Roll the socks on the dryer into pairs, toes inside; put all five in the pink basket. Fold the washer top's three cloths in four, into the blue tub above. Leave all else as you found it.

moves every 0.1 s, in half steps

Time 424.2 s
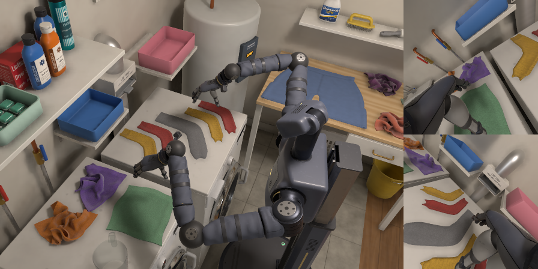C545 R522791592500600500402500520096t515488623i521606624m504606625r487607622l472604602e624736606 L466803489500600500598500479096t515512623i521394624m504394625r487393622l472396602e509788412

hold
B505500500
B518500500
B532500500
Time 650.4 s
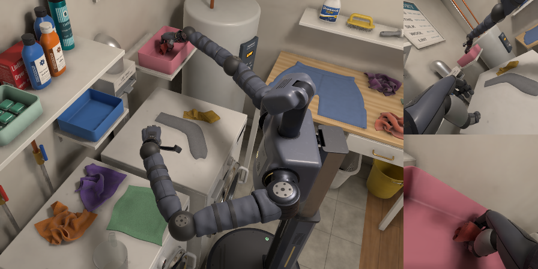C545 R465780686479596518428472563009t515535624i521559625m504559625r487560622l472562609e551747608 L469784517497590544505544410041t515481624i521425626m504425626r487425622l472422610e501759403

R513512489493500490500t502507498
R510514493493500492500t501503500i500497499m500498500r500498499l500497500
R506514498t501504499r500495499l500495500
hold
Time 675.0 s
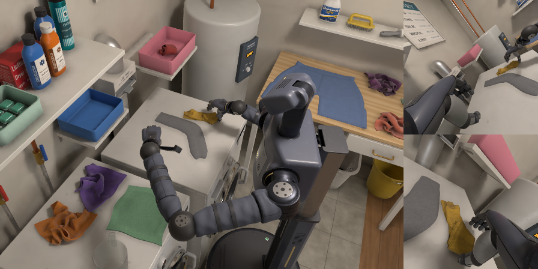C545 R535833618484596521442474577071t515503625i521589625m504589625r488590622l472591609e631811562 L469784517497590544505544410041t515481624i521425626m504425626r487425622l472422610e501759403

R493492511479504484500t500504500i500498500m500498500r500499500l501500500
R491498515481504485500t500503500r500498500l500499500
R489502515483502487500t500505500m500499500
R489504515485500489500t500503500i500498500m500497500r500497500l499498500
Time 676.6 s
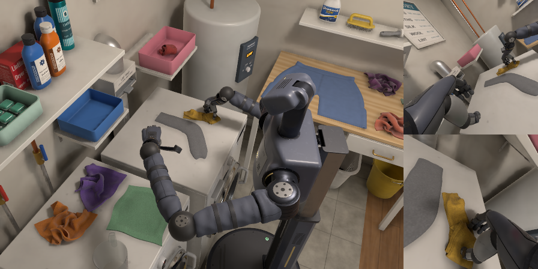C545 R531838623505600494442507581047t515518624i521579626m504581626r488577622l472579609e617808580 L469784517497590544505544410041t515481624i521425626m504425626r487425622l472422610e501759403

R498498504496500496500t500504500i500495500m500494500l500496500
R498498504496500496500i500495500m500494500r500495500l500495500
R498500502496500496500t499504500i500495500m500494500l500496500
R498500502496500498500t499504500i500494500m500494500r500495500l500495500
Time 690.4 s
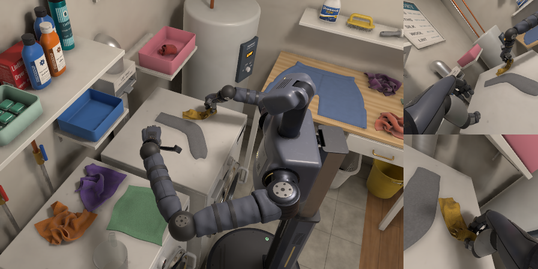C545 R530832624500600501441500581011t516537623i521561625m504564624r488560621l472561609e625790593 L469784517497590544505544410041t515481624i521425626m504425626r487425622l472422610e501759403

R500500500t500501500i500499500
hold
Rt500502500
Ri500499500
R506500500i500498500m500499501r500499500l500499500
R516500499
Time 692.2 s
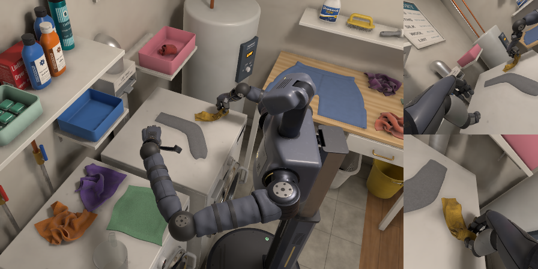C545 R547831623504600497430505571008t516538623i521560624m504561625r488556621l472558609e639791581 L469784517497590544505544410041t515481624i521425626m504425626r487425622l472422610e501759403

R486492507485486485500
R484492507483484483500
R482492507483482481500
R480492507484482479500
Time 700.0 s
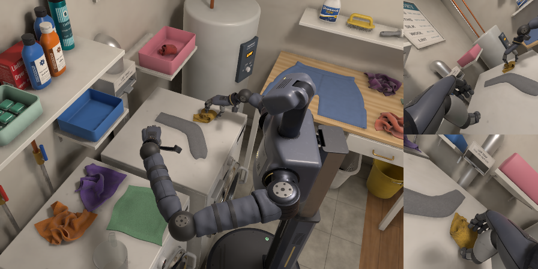C545 R533834620471595510409470530048t515515625i521579626m504579625r488579622l473581609e640797573 L469784517497590543505544410041t515481624i521425626m504425626r487425622l472422610e501759403

R504524498505504514500l500501500
R500514500505502510500t500502500i500498500m500498500r500498500l500498500
R496508502503500508500t500506500m500499500r500494500l500494500
R496506500503500508500t500503500i500497500m500498500r500498500l500498500
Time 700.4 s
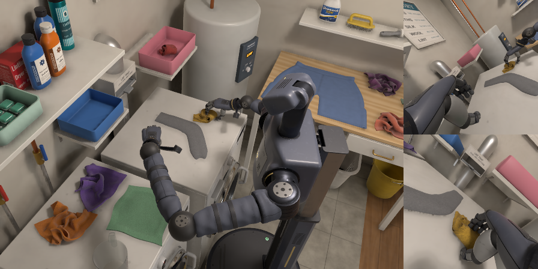C545 R533838620464592513413461530048t515516625i521579626m504579625r488579622l472580609e641799569 L469784517497590544505544410041t515481624i521425626m504425626r487425622l472422610e501759403

R496504500503500510500t500502500m500499500r500495500l500495500
R496504500503500510500t500505499i500496499m500498500r500496500l500496500
R496504500505500512500t501506499i500496499m500497500r500495500l500495500
R494504502505500514500
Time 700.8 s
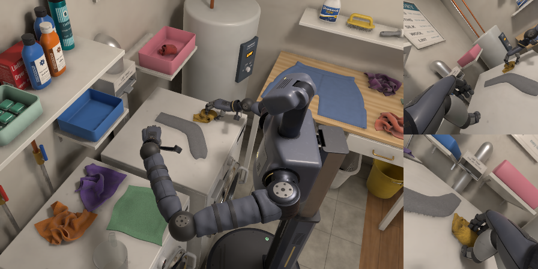C545 R532838621456589516416454529039t515522624i521575625m504577625r488573622l472575609e642799568 L469784517497590544505544410041t515481624i521425626m504425626r487425622l472422610e501759403

R494504502505498514500t500504500i500497500m500497500r500497500l500498500
R496502500505500516500t500503500i500497500l500498500e504492504
R498502500505500514500t500503500i500497500m500498500r500498500l500497500
R496502502505500512500t500503500i500497500m500497500r500497500l500497500
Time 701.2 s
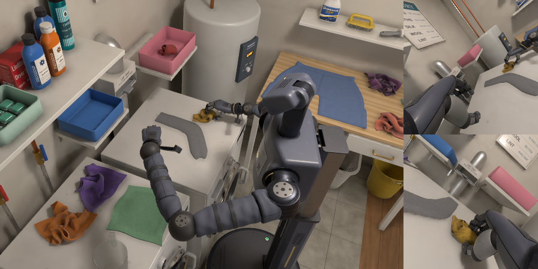C545 R531838621447583519422444527031t516526623i521572625m504574625r488570622l472572609e643797568 L469784517497590544505544410041t515481624i521425626m504425626r487425622l472422610e501759403

R496502502503500510500i500497500l500497500e490524477
R498500500502500506500t500502500i500497500m500497500r500497500
R498500500502500504500t500502500i500497500l500498500
Rt500503500i500497500m500497500r500498500l500498500
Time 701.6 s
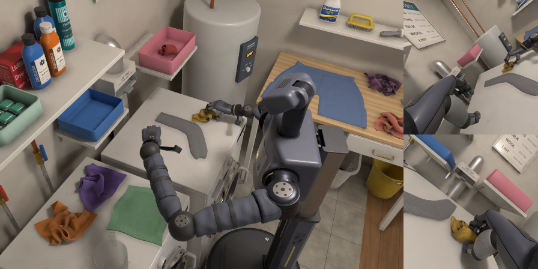C545 R530838621443579520425439526026t516529624i521569625m504571625r488567622l472569609e641801564 L469784517497590544505544410041t515481624i521425626m504425626r487425622l472422610e501759403

Ri500497500r500498500l500497500
Rt500503500i500497500m500497500r500497500
Rt500503499i500497499r500497500l500497500
Rt500503499i500497499m500497499r500497500
R500500500500500502500t500503499l500498500
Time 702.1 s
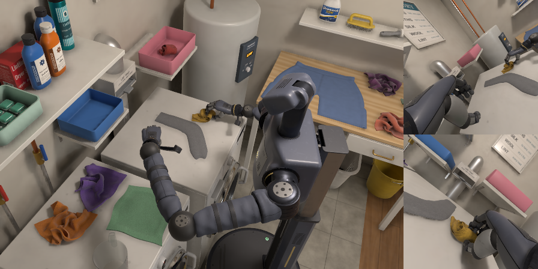C545 R530838622442579521425439526019t516532623i521565624m504567625r488563622l472565609e641802564 L469784517497590544505544410041t515481624i521425626m504425626r487425622l472422610e501759403

R498500500500500504500m500498500
R494500500502500506500
R494502500503500508500
R494502502503500508500t500502500i500498500
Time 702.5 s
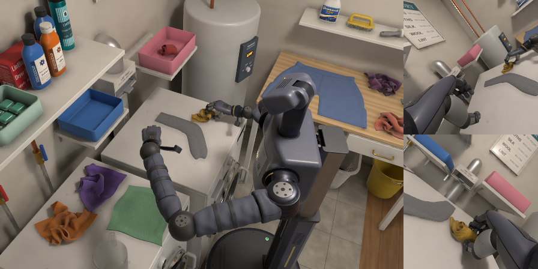C545 R529838622439576521428435525018t516533623i521565624m504566625r488562622l472564609e638807558 L469784517497590543505544410041t515481624i521425626m504425626r487425622l472422610e501759403

R494502502502500506500r500499500l501499500
R496502500502500506500
R498500500502500506500t500503500i499497500m500499500l500498500
R498500500r500499500
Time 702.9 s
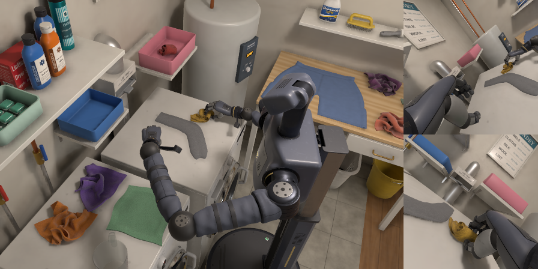C545 R528838622436573523431432524016t516533623i521564625m504565625r488561622l473563609e634812554 L469784517497590543505544410041t515481624i521425626m504425626r487425622l472422610e501759403

Rm500498500
R500498502498500496500t500504499i500496499r500498500l500499500
R500496502497500490500m500497499r500498500l500499500
R500494502497500486500r500498500l500498500
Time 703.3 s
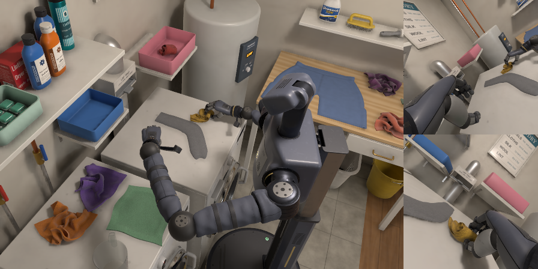C545 R528838622438575522429434525014t516534623i521563625m504564625r488560622l472561609e636809558 L469784517497590544505544410041t515481624i521425626m504425626r487425622l472422610e501759403

R502494502495500484500
R504492500493498480500m500499500e537414590
R504490498490496479500e519430573
R502488498490496475500e498476532
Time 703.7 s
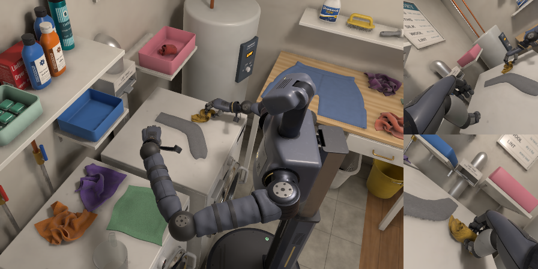C545 R529837622449584517420446526013t516534623i521563625m504563625r488559622l472560609e643793575 L469784518497590543505544410041t515481624i521425626m504425626r487425622l472422610e501759403

R504488500490498469500t500504499
R504488502490498467500
R504488502490498469500
R504488502490498469500i500497500m500499500r500499500
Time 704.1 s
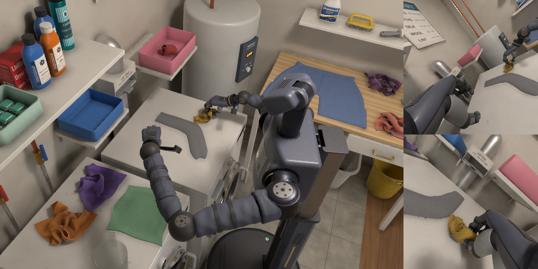C545 R531835622471595509409469528013t516535623i521562625m504563625r488559622l472560609e639792580 L469784517497590544505544410041t515481624i521425626m504425626r487425622l472422610e501759403

R504488502490498467500
R504488502490496469500
R504490500492496471500i500496499m500498500r500499500l500499500e473478542
R504492500494498474500t500505499e472494528
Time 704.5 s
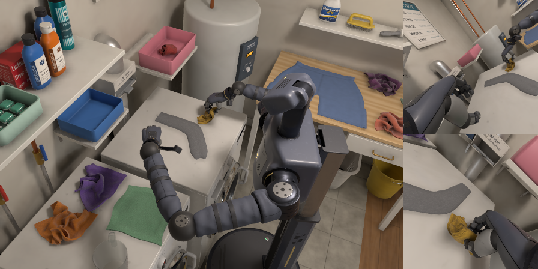C545 R533833622494600502404494527012t516535624i521562625m504562625r488558622l472560609e634786590 L469784517497590544505544410041t515481624i521425626m504425626r487425622l472422610e501759403

R502492500495498482500e477498520
R502496500497498490500r500499500e487498511
Rm500498499l501499500
Ri500496499
